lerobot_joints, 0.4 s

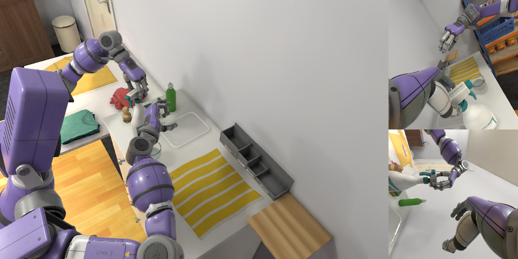R joints 129 43 -83 124 35 -40 22, 531 33 1255, 86 21 -46, 3 89 46, 60, tips 15 9 125, 24 84 126, 6 85 125, -10 40 67. L joints 113 60 -49 87 113 -93 -32, 494 258 1201, 4 -10 -99, -38 92 -11, 35, tips 15 -22 124, 24 -72 125, 6 -71 125, -10 -40 66. Torso joints 434. Base. Camera 242 -614 1955, 35 58 -74, 87 -49 2
{"right_j1.pos": 129.2, "right_j2.pos": 43.1, "right_j3.pos": -82.9, "right_j4.pos": 124.1, "right_j5.pos": 35.1, "right_j6.pos": -40.1, "right_j7.pos": 21.8, "right_grip.pos": 63, "right_thumb_x.pos": 15.2, "right_thumb_y.pos": 9.4, "right_thumb_z.pos": 124.6, "right_index_x.pos": 23.8, "right_index_y.pos": 84.1, "right_index_z.pos": 125.6, "right_middle_x.pos": 6.1, "right_middle_y.pos": 84.7, "right_middle_z.pos": 125.3, "right_ring_x.pos": -10.2, "right_ring_y.pos": 39.9, "right_ring_z.pos": 66.5, "left_j1.pos": 112.5, "left_j2.pos": 59.6, "left_j3.pos": -49.1, "left_j4.pos": 87.0, "left_j5.pos": 113.0, "left_j6.pos": -92.9, "left_j7.pos": -31.8, "left_grip.pos": 36, "left_thumb_x.pos": 15.3, "left_thumb_y.pos": -21.7, "left_thumb_z.pos": 124.3, "left_index_x.pos": 23.7, "left_index_y.pos": -71.6, "left_index_z.pos": 125.3, "left_middle_x.pos": 6.5, "left_middle_y.pos": -71.4, "left_middle_z.pos": 125.3, "left_ring_x.pos": -9.9, "left_ring_y.pos": -39.9, "left_ring_z.pos": 65.6, "t1.pos": 433.9, "forward.pos": 0.0, "left.pos": 0.0, "turn_left.pos": 0.0}

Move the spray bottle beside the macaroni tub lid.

{"right_j1.pos": 129.2, "right_j2.pos": 43.1, "right_j3.pos": -82.9, "right_j4.pos": 124.0, "right_j5.pos": 35.1, "right_j6.pos": -40.1, "right_j7.pos": 21.8, "right_grip.pos": 63, "right_thumb_x.pos": 15.3, "right_thumb_y.pos": 9.1, "right_thumb_z.pos": 124.6, "right_index_x.pos": 23.8, "right_index_y.pos": 84.3, "right_index_z.pos": 125.6, "right_middle_x.pos": 6.1, "right_middle_y.pos": 84.8, "right_middle_z.pos": 125.4, "right_ring_x.pos": -10.2, "right_ring_y.pos": 39.9, "right_ring_z.pos": 66.6, "left_j1.pos": 112.2, "left_j2.pos": 60.5, "left_j3.pos": -48.9, "left_j4.pos": 88.7, "left_j5.pos": 112.4, "left_j6.pos": -91.4, "left_j7.pos": -29.5, "left_grip.pos": 23, "left_thumb_x.pos": 15.3, "left_thumb_y.pos": -27.7, "left_thumb_z.pos": 124.4, "left_index_x.pos": 23.8, "left_index_y.pos": -63.5, "left_index_z.pos": 125.3, "left_middle_x.pos": 6.5, "left_middle_y.pos": -63.3, "left_middle_z.pos": 125.3, "left_ring_x.pos": -9.9, "left_ring_y.pos": -40.3, "left_ring_z.pos": 65.0, "t1.pos": 433.9, "forward.pos": 0.0, "left.pos": 0.0, "turn_left.pos": 0.0}
